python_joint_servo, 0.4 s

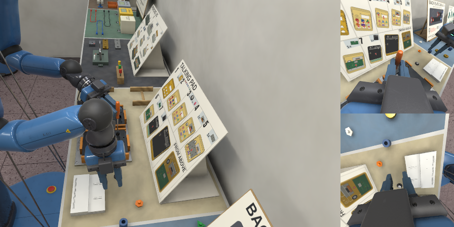R joints 22 -6 127 0 -112 70, 382 -338 79, 14 -6 -99, -99 3 -15, 29. L joints -38 -20 121 13 -32 -14, 406 -78 129, 65 -68 -34, -72 -69 -1, 13. Torso joints 669. Base. Camera 366 -818 667, 25 77 -58, 97 -22 12
right.servo_j([0.386, -0.104, 2.214, 0.001, -1.953, 1.215])
right.gripper.move(0.029)
left.servo_j([-0.672, -0.347, 2.118, 0.230, -0.566, -0.247])
left.gripper.move(0.013)
torso.move(0.669)
base.move(0.000, 0.000, 0.000)

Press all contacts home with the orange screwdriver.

right.servo_j([0.386, -0.105, 2.214, 0.001, -1.952, 1.215])
left.servo_j([-0.672, -0.346, 2.103, 0.235, -0.551, -0.252])
left.gripper.move(0.000)
